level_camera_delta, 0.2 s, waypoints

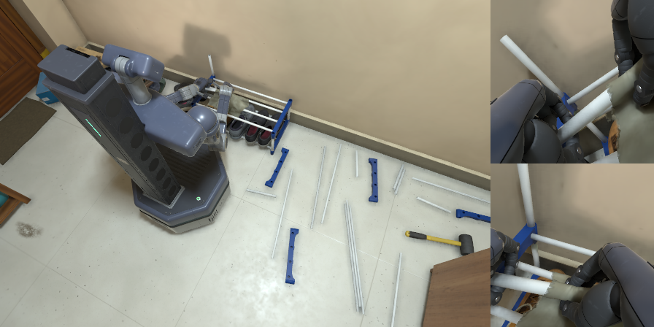R -222 1336 1228, -45 87 22, 44 -1 90, 0, tips 15 36 123, 21 51 126, 4 48 124, -12 47 121, -28 49 110. L -305 1346 1270, 17 92 35, -37 39 -84, 0, tips 18 -40 106, 20 -49 106, 6 -46 61, -10 -43 57, -22 -41 52. Base. Camera 1586, -5 88 48, 100 5 0

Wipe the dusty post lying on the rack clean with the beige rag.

R499501500500500500501t501511497i499492497m500498500r500500500l500500500 L503501498499500501500t501493495i501501496m500503505r500502503l501501502 B500500500
